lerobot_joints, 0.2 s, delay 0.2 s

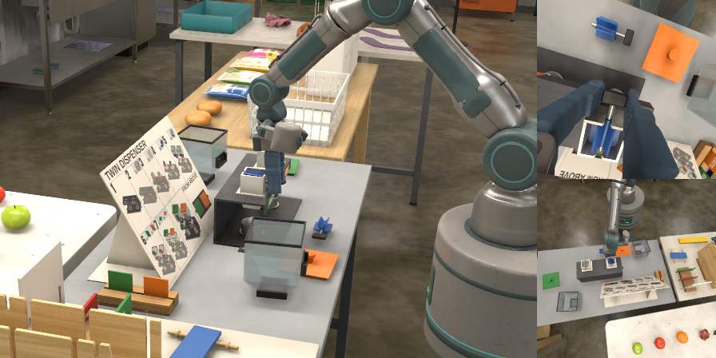R joints 9 42 95 -2 49 -17, 588 -92 148, -11 -1 -99, -18 98 1, 35. Torso joints 203. Base. Camera -29 1536 888, 34 -86 -38, -92 -38 4
{"j1.pos": 8.6, "j2.pos": 42.3, "j3.pos": 94.5, "j4.pos": -2.2, "j5.pos": 48.8, "j6.pos": -17.3, "grip.pos": 39, "t1.pos": 203.4, "forward.pos": 0.0, "left.pos": 0.0, "turn_left.pos": 0.0}

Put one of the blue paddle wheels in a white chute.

{"j1.pos": 9.3, "j2.pos": 42.3, "j3.pos": 94.5, "j4.pos": -0.6, "j5.pos": 48.9, "j6.pos": -20.2, "grip.pos": 52, "t1.pos": 203.4, "forward.pos": -0.1, "left.pos": 0.1, "turn_left.pos": 0.0}
